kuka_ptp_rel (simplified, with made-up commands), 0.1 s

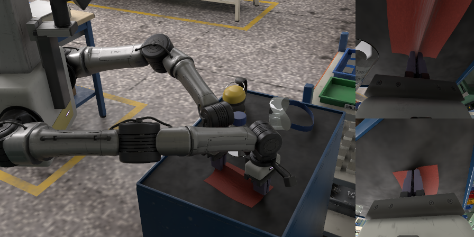R joints 101 13 -124 43 -58 76 63, 714 -189 35, 1 1 -100, -64 -76 -2, 3. L joints 104 -6 -117 60 -64 74 -161, 593 -85 36, 1 1 -100, -64 -77 -2, 3. Torso joints 317. Base. Camera 604 -1106 863, -10 83 -54, 99 9 -5

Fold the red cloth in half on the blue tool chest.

R: PTP_REL {A1 1.70, A2 1.64, A3 1.04, A4 3.84, A5 0.19, A6 -2.14, A7 1.85}
R: GRIP(5.0)
L: PTP_REL {A1 2.20, A2 0.36, A3 -0.50, A4 2.11, A5 -0.80, A6 1.08, A7 1.44}
L: GRIP(5.4)
